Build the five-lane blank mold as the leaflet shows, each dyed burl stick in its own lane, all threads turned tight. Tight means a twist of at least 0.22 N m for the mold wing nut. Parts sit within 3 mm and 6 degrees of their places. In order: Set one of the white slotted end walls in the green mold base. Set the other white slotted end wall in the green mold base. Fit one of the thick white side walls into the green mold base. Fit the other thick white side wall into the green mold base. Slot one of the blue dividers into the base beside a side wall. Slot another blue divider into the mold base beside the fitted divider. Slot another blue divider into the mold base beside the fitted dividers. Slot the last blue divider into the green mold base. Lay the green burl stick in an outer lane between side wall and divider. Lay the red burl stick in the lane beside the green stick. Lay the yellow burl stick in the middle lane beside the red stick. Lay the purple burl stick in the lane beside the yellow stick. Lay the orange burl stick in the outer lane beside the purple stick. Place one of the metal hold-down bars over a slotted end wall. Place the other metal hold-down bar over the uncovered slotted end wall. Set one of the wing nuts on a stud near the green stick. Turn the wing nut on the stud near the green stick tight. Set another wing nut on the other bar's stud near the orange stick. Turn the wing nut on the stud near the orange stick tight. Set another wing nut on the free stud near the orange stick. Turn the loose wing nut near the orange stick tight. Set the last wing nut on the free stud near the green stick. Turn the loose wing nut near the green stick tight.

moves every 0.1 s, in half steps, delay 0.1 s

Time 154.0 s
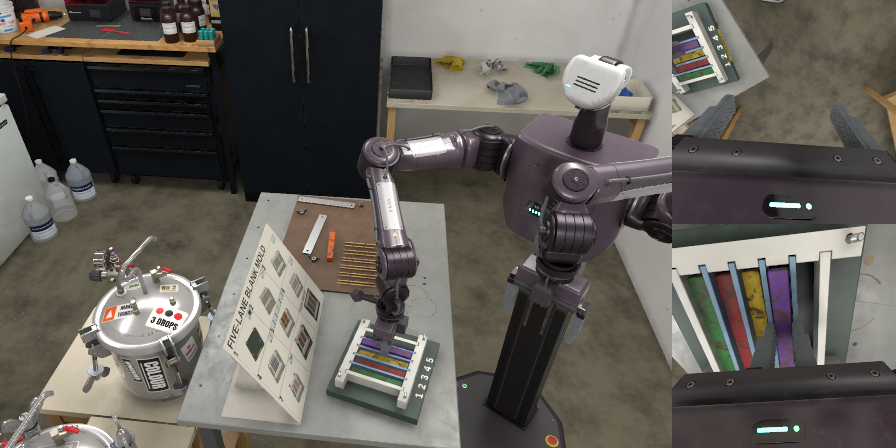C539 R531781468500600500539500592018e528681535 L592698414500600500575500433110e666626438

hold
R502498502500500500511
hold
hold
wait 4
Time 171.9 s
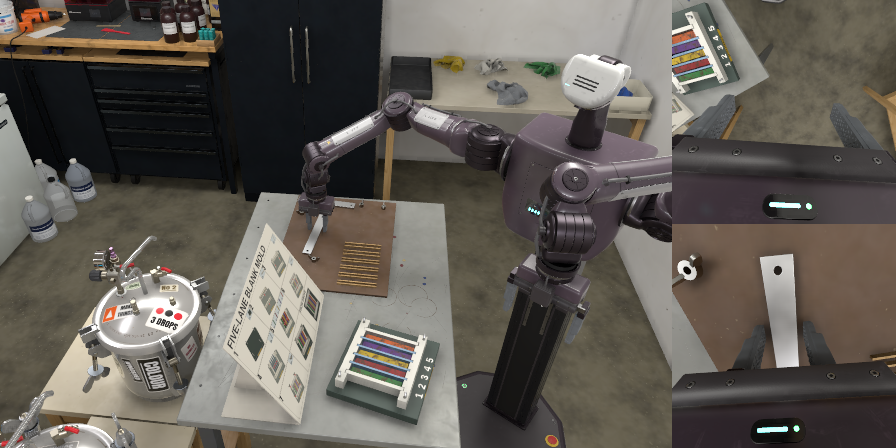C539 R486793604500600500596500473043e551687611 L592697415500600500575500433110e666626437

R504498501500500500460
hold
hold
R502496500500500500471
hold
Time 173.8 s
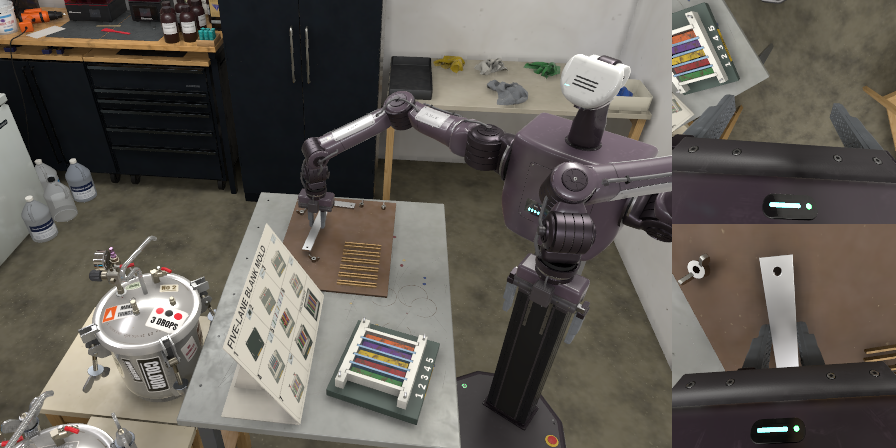C539 R486788605500600500596500473028e552687612 L592698415500600500575500433110e666626437

R506482497
R508490489
R515494476
R528496456500502500500
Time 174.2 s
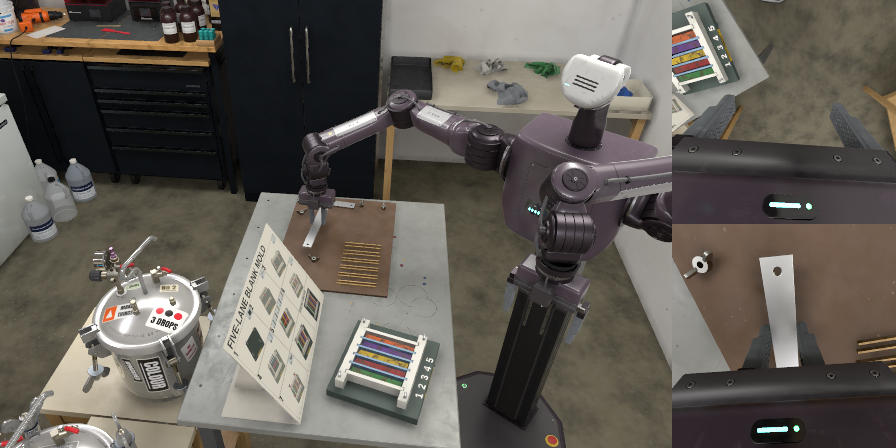C539 R487785603500600501596500473028e554687614 L592698415500600500575500433110e666626437

R539498434e511510506
R547496408498502500500
R553492391498504500500
R553482381500504498500
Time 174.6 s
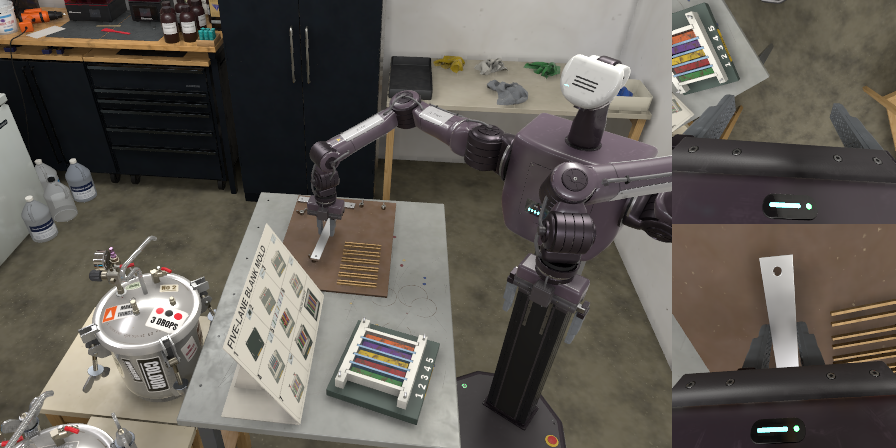C539 R495785586500600500596500471028e557688616 L592698415500600500575500433110e666626437

R550474373500504498500
R544470370
R540472369498502500500
R537480367498504500500
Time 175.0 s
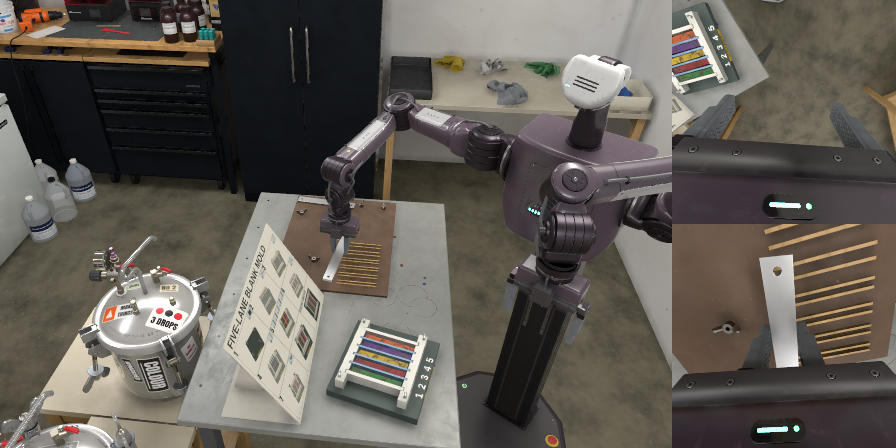C539 R505780558501600501595500469028e551687611 L592698414500600500575500433110e666626438

R533486366
R529482364500504500500e430490407
R523476363e434484392 Le493500497
R518478358498504500500e443484383
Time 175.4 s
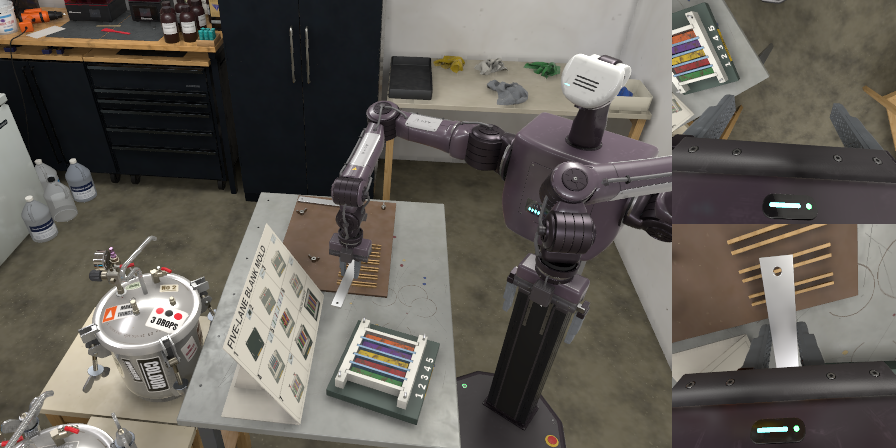C539 R511776527501600501594500466028e537686595 L592697415500600500575500433110e666626437

R516482358498504500500e453482373
R512488361500504498500e464476364
R507492366e479474357
R503496384498502500500e494478376
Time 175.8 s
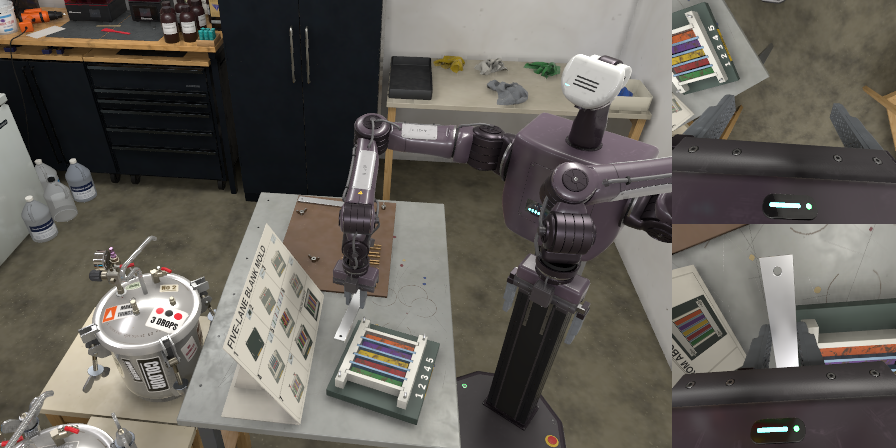C539 R513774496502600501593499463028e527682568 L592698414500600500575500433110e666626437

R501496407498502502500
R501496437498502502500
R503496463
R502496486
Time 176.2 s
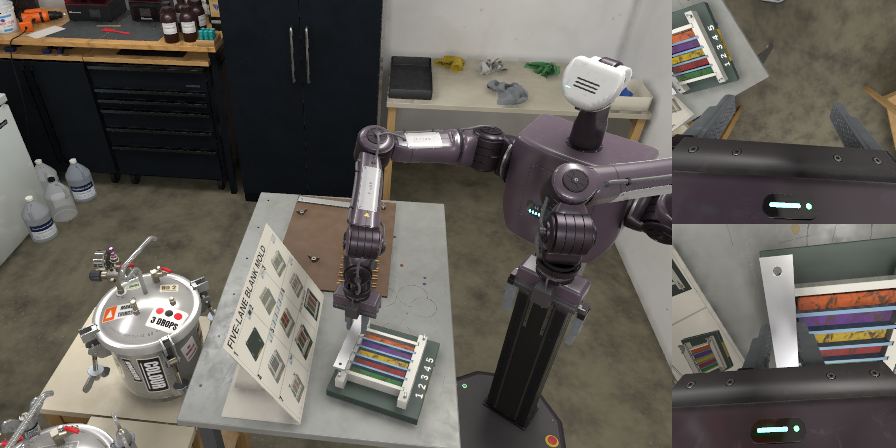C539 R512774477501600501592499462028e526679546 L592698414500600500575500433110e666626438

R502498498
hold
hold
hold
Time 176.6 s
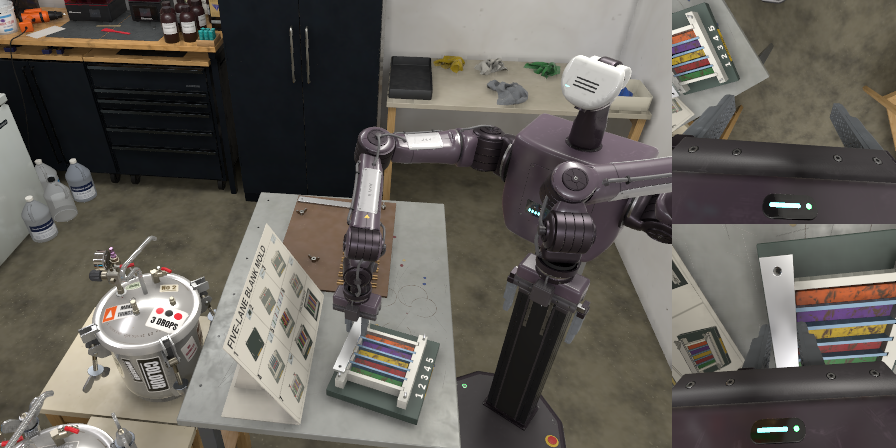C539 R512774476501600500593499462028e526679544 L592697415500600500575500433110e666626438

hold
R504500501
R504500501
R502502502
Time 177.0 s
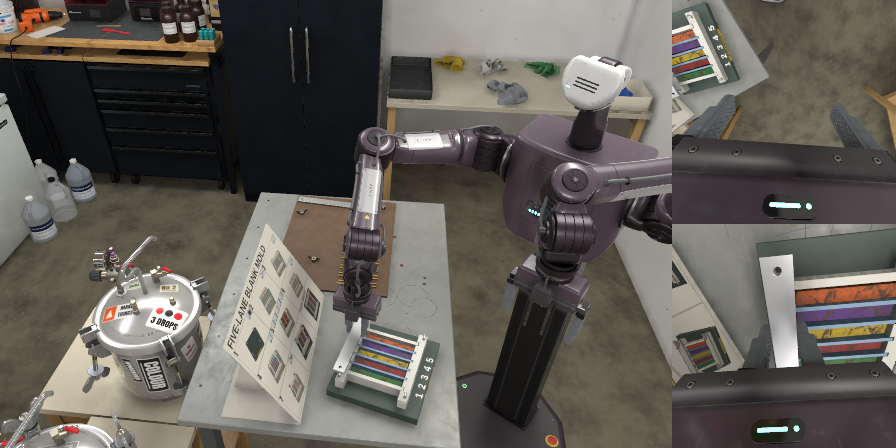C539 R512774476501600500593499462028e526679544 L592698414500600500575500433110e666626438

R502504500
R504506499
R504506499
R504508501
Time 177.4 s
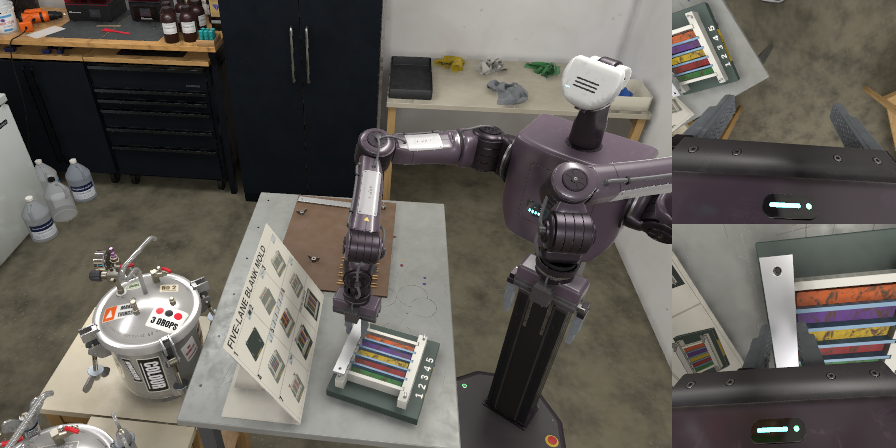C539 R512776476501600500593499462028e526680544 L592698414500600500575500433110e666626438

R504508501
R502508502
R502508502
R502508502
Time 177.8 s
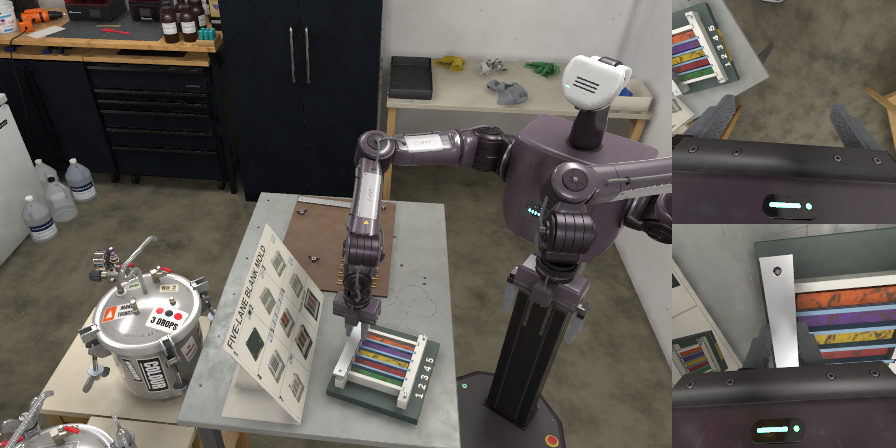C539 R512778476501600500593499462028e526681543 L592698414500600500575500433110e666626438

R504508499
R504508499
R504498499
hold
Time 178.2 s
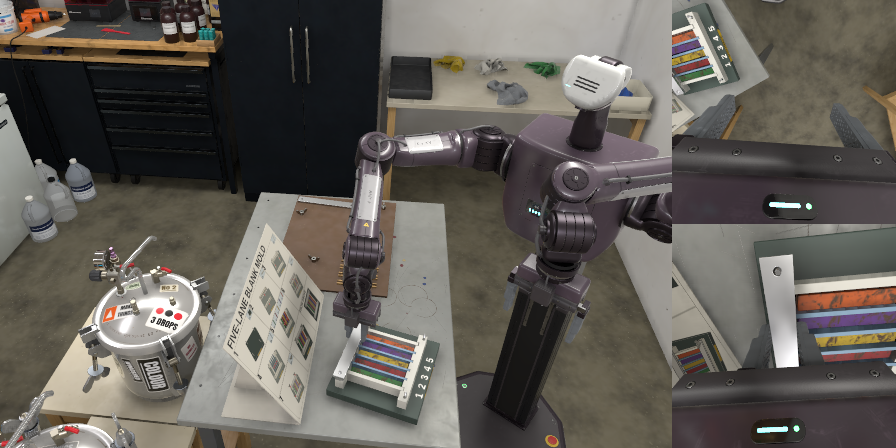C539 R512779476501600501593499462029e526682543 L592697415500600500575500433110e666626437

hold
hold
hold
hold
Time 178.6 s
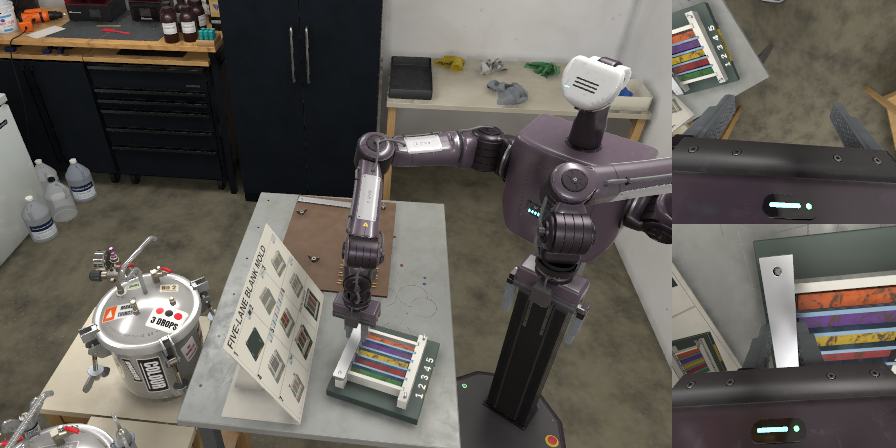C539 R512779476501600500593499462028e526682543 L592698414500600500575500433110e666626438

hold
hold
R502496502498500502500
R504496501
